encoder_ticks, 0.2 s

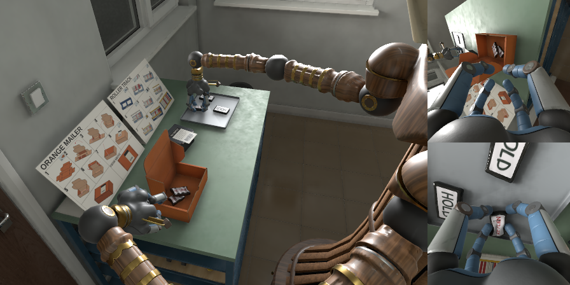R joints 43 81 -86 36 81 -84 -63, 841 -599 843, 0 0 -100, 55 83 0, 48, tips 0 -32 179, 35 0 179, 0 35 179, -36 -1 180. L joints 53 76 -76 85 114 -81 -17, 747 205 1024, -3 -71 -71, -68 53 -50, 34, tips 0 27 178, 26 0 178, 0 -27 179, -27 0 179. Torso joints 266. Base. Camera 410 681 1783, 20 -72 -67, -97 -25 -2
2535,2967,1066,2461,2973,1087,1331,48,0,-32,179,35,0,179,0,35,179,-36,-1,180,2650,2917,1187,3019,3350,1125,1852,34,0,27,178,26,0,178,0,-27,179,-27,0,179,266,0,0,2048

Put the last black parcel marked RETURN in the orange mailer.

2531,2966,1066,2454,2973,1088,1328,26,0,-23,179,22,0,179,0,22,179,-22,0,179,2649,2917,1187,3018,3350,1125,1852,34,0,27,178,27,0,179,0,-27,179,-28,0,179,266,0,0,2048
